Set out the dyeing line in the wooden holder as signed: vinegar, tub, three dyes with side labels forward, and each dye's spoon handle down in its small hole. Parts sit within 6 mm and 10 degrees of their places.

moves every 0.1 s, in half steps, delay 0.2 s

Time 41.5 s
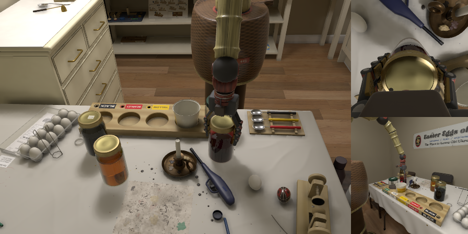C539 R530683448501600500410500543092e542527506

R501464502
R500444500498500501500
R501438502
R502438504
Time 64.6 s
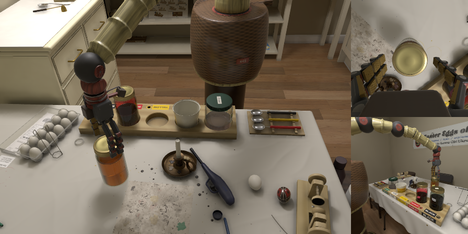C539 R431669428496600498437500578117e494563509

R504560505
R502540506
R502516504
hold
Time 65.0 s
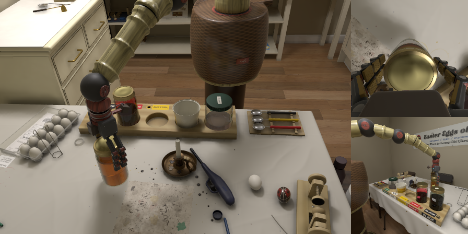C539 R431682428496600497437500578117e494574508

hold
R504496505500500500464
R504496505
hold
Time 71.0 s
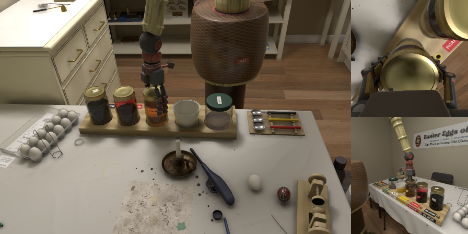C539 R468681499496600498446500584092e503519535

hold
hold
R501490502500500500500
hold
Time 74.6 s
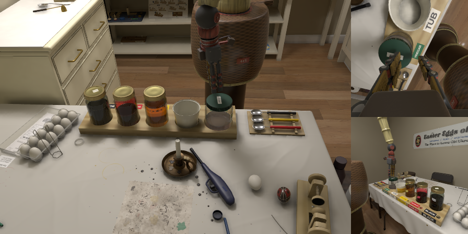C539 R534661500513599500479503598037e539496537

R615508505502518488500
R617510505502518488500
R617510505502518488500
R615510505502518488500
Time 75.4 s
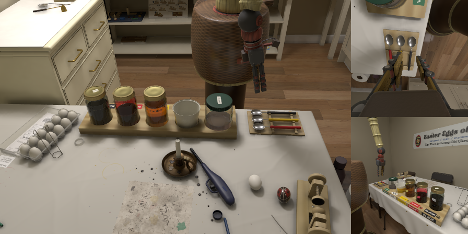C539 R580667501524597498503501600035e563501536

R582556504502514488500
R556572504501510493500
R532578504
R512568503
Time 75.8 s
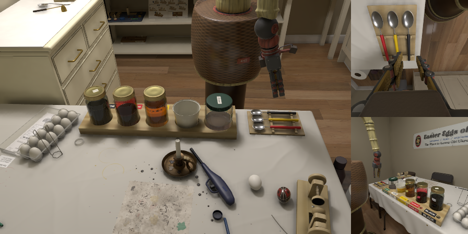C539 R597677502529596497513500599035e572512535

R502550504
R498524501
hold
R498500501
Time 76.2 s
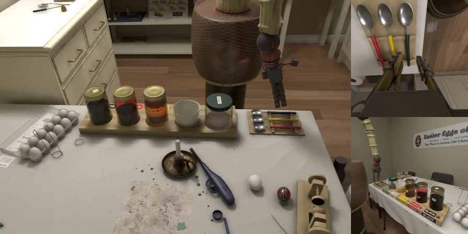C539 R599688502530595496513500599035e573522533

hold
hold
hold
hold
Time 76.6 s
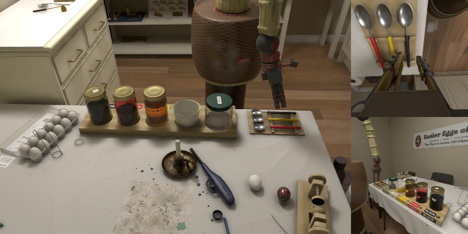C539 R599688502530595496513500599035e573522533

R496496502
R494498502
hold
R496498502
hold
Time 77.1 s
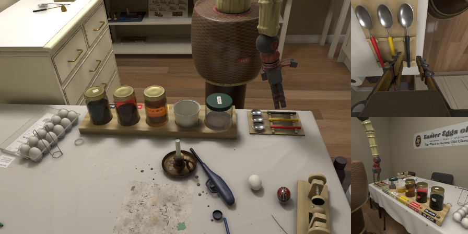C539 R599689502530595496513500599035e573523533

R498496501
R502504499
R507518495500502500500
R508534494
R505540496
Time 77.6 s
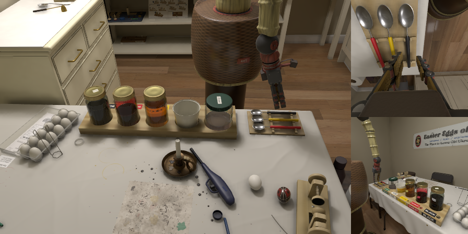C539 R599689501530595496513500599035e573524532

R502538499
R499532503497500499500
R497524503
hold
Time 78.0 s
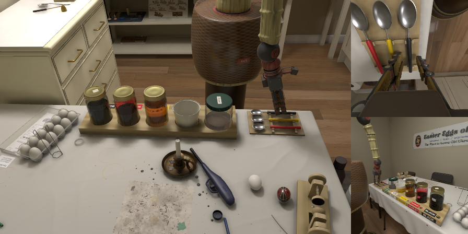C539 R600697500530595496514500599035e574532530

hold
hold
R498498501500500500465
hold
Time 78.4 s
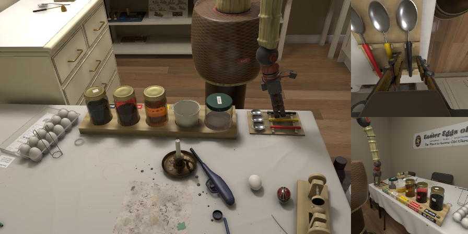C539 R600700500530595495514500599035e574534531

hold
hold
hold
hold
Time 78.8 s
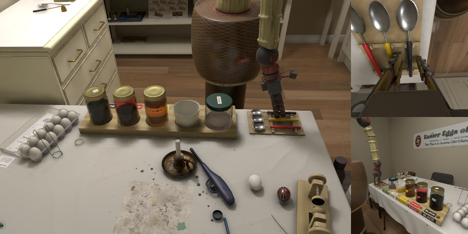C539 R600700500530595495514500599033e574534531

hold
hold
hold
hold
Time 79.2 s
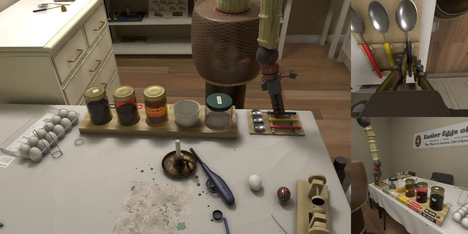C539 R600700500530595495514500599012e574534531

hold
hold
R499490503
R499476503
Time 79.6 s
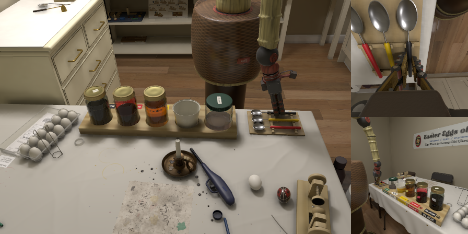C539 R600700500530595495514500599011e574534531

R498460501
R498448501
R498446501
R499456503
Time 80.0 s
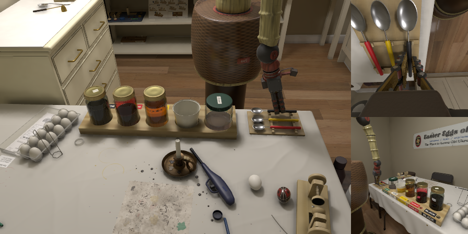C539 R600695500530595495514501599011e574528532

R499472503
R499486503
hold
hold
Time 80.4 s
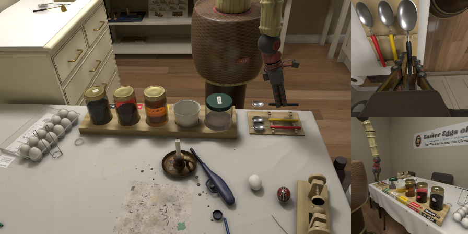C539 R600688501530595495514501599011e574522533

hold
R477496512500498504500
R453494522502496510500
R426492536503496516500
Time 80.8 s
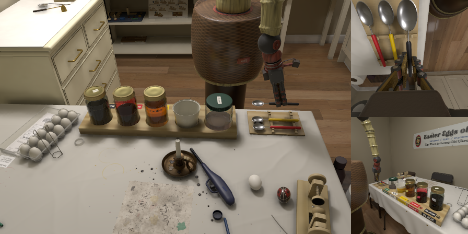C539 R600688500530595495514500599011e573522533

R410490543502494521500
R398492552502490525500
R394490552501490528500
R389492551501490532500
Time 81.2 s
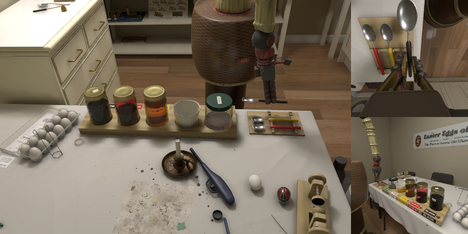C539 R585687508520598498510500599011e568517533

R388490543500488537500
R386492538499488538500
R384492534495488535500
R381492533494488533500
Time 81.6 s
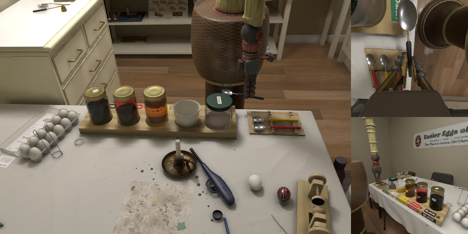C539 R564685517499600498502502600011e563512529

R380488529494490531500
R380488525495492528500
R380490520495492528500
R380490518495492528500
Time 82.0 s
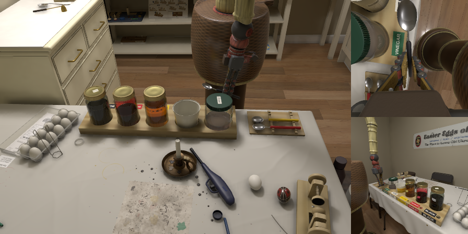C539 R541684522479598494494505600011e554512531

R381490518494492527500
R381490516495492524500
R380488514495492524500
R379488512495492524500
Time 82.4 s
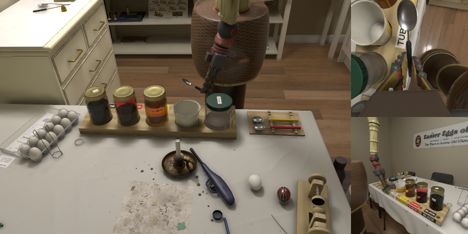C539 R517682526464593489488507599011e540515534

R381488511495494524500
R383488511495494524500
R383488511495492524500
R382488509494492527500
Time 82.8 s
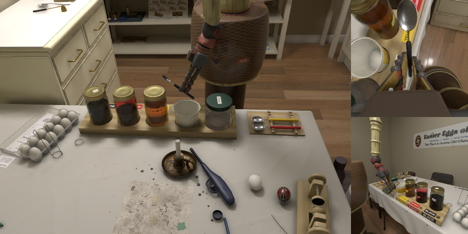C539 R493680528452586484481508598011e525518540

R380488510494492527500
R382488509495492528500
R383488511495492528500
R383486511493492529500
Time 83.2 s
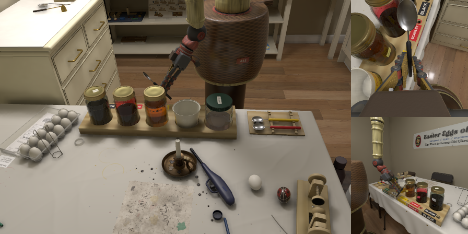C539 R469679530439576477474508596011e512523548

R382486509492490527500
R382486509492490527500
R383486511494490527500
R383488511494492527500
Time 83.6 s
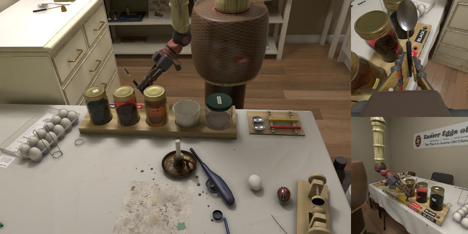C539 R446677531428563470467507594011e500531557

R382486509494492527500
R382488509494492527500
R385488510493492525500
R390496508493492525500
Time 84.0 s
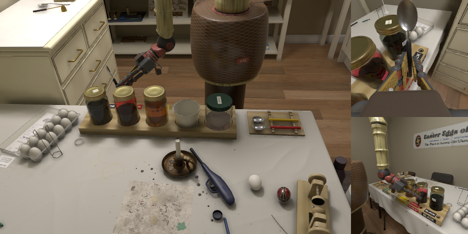C539 R422675533421548463460504592011e490540565

R403502502495492524500
R433512496496494517500
R462516492498496510500
R486512493
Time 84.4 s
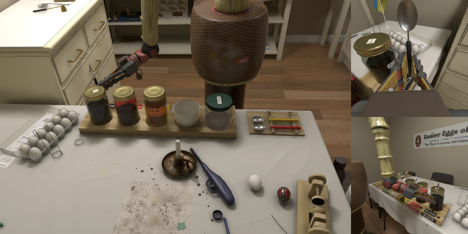C539 R401676533416534457455500589011e482552571

hold
hold
hold
hold
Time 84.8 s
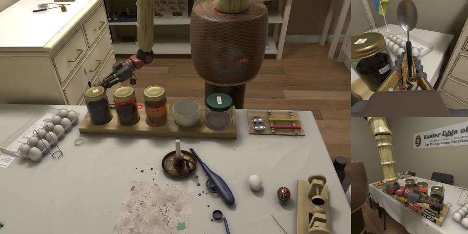C539 R398678532416531456454500589011e481555570

hold
hold
R503496503
hold
hold
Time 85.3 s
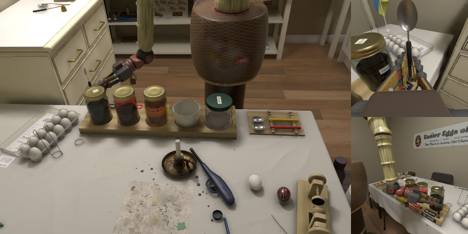C539 R398678532416532456454500589011e481555570

hold
R500504504
R497512508
R499518507
R501516506
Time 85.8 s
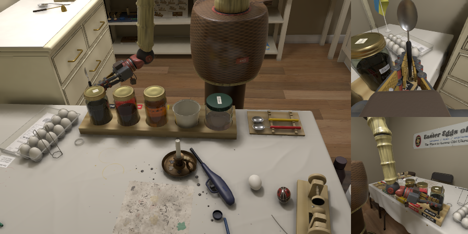C539 R398679533416532456454500589011e480557571

R502516504
R503516503
R503518501
R501516502
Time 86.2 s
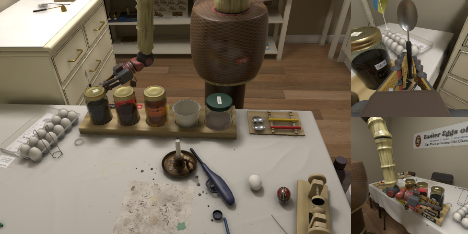C539 R398683533416532456454500589011e479561571

R501518502
R502514504
R501508502
hold
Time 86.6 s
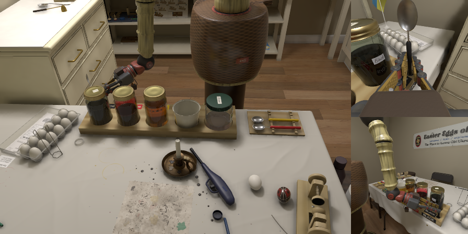C539 R398687533416531456454500589011e479565571

hold
hold
R503496503500500500524
hold
hold
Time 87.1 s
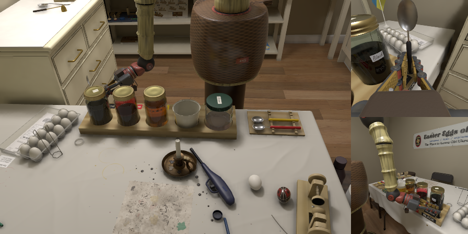C539 R398688533416532456454500589011e479565571

R501496502
hold
hold
hold
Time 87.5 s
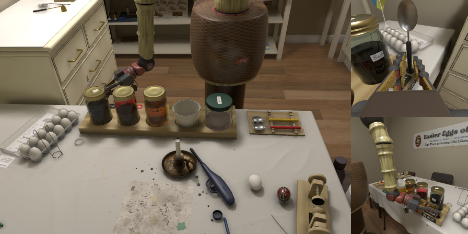C539 R398688533416532456454500589025e479565571

hold
R511496506
R532492515
R561490520501502497500
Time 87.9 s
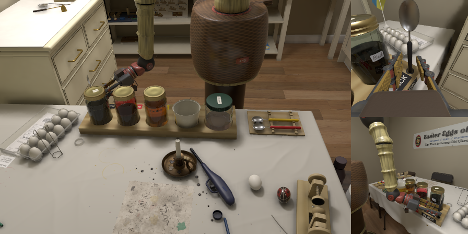C539 R398688533416532456454500589035e479565571

R587490520501504491500
R603490513502506484500
R613494504502506480500
R616494496503506477500
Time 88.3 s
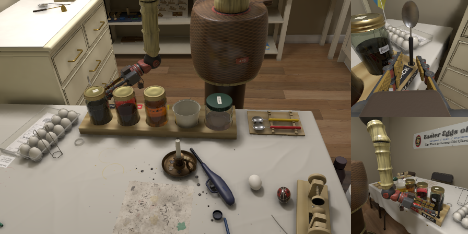C539 R411687537417536458455501589035e483558570

R618496491503506477500
R618496491505508476500
R618496491504508474500
R618496491504508474500
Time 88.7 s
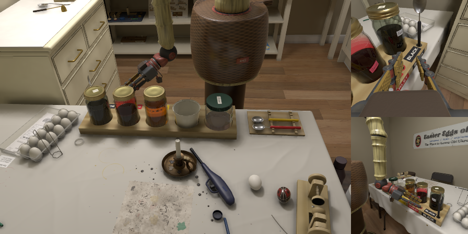C539 R434686536421549462460506591035e492547561

R616496492504506474500
R619496493504506474500
R616496492504508474500
R618496491504508474500
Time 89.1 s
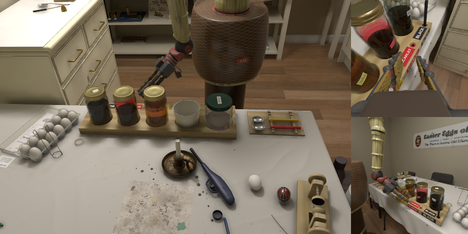C539 R457686534429563468466509594035e503538552

R618496491504508474500
R619494493502506475500
R618494491502506475500
R617496489502506475500
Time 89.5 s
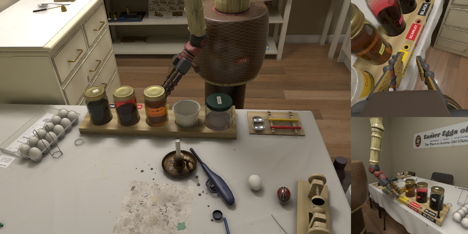C539 R481686532440576474473512596035e518530541

R618496487503506477500
R619496489503506477500
R619494484503506477500
R618494480503506477500
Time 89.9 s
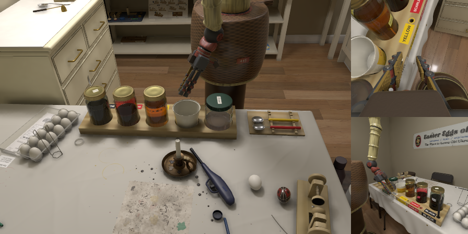C539 R504685530451584478479513597035e535523534

R617496479505506476500
R617496474504506474500
R616496470504506472500
R613494465503508471500
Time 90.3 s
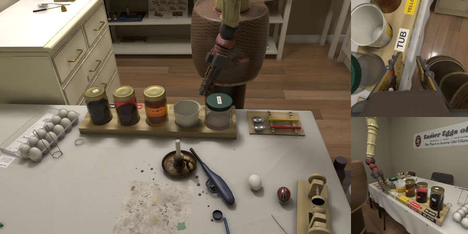C539 R527685526463591482486513598035e553518530

R612496461505508470500
R611494455504508468500
R609496449506508467500
R605494440505510465500
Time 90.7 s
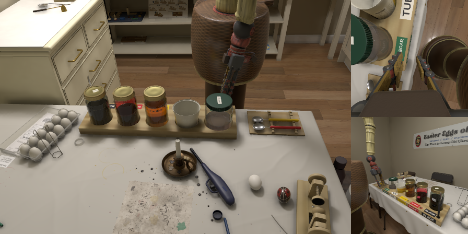C539 R550685519479597486494513599035e565513531

R600494434506510463500
R592492426506510463500
R585492418506510467500
R583492413505508472500
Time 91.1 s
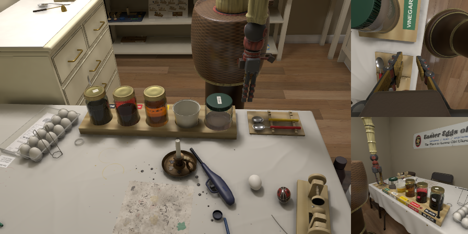C539 R570684507500600491503509600035e568514535

R583494408504506474500
R578498413504506474500
R573504421504508474500
R558512436504506479500
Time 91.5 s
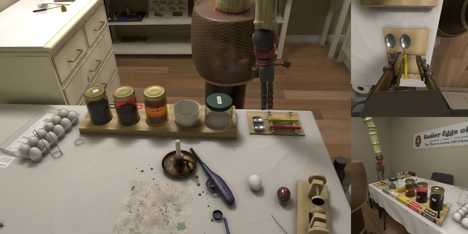C539 R587684491518598494509504599035e570519530

R537518460500504485500
R517518480501502491500
hold
hold
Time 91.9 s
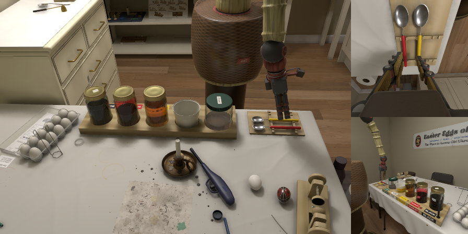C539 R597687480529596496513500599035e571526525

R498498501497500499500
hold
hold
R500496500
